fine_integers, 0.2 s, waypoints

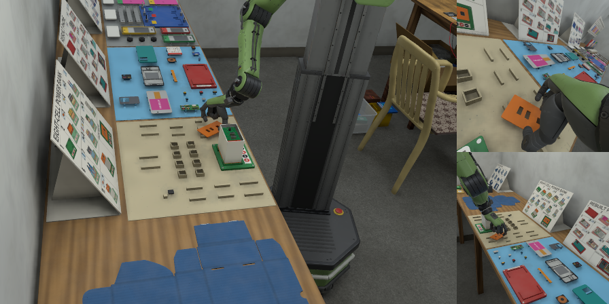R 169 -449 27, 7 -7 -99, -70 -72 0, 37, tips 15 11 113, 15 83 114, 6 44 74, -10 40 66. Base. Camera 1548 -479 922, -81 6 -59, 0 99 10
16939,-44875,2736,28724,-11705,1472,3682,1545,1135,11283,1517,8266,11392,622,4366,7431,-997,4033,6604,0,0,0

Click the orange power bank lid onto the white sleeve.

16930,-44883,2019,28753,-11773,1375,3680,1537,1127,11282,1525,8226,11356,622,4364,7490,-997,4031,6661,2,0,1
